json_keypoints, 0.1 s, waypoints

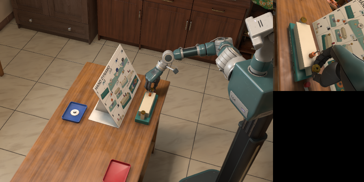R 260 -512 90, 1 -1 -100, 98 20 1, 18, tips 16 30 124, 24 64 125, 7 62 125, -10 41 57, -22 41 51. Base. Camera 969 752 1481, -31 -64 -70, -92 38 6
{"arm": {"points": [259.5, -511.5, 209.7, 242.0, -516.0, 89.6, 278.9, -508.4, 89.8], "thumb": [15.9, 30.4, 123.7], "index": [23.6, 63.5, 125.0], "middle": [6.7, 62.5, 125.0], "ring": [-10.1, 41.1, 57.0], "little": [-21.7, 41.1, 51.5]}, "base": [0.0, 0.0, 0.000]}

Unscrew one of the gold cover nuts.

{"arm": {"points": [261.0, -512.5, 210.8, 250.2, -515.5, 90.8, 272.7, -511.0, 90.8], "thumb": [14.3, 35.2, 122.7], "index": [23.5, 61.3, 123.9], "middle": [6.7, 60.4, 124.0], "ring": [-9.6, 40.7, 57.4], "little": [-21.7, 42.1, 50.5]}, "base": [0.1, 0.1, 0.000]}
